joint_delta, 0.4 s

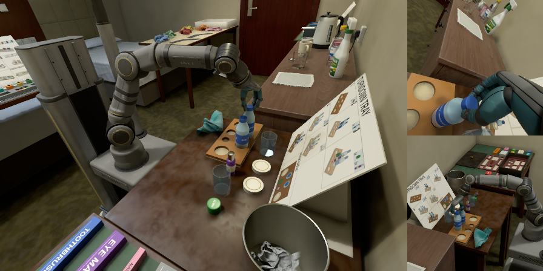R joints -50 19 -37 77 39 62 -50, 494 246 143, -1 0 -100, 56 83 -1, 20, tips 13 22 105, 17 55 105, 4 53 105. Torso joints 269. Base. Camera 687 -379 481, -44 69 -58, 86 50 -7

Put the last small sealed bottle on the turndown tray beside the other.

R500500504518503484490485t501517495i499489497m500494498 B500500500
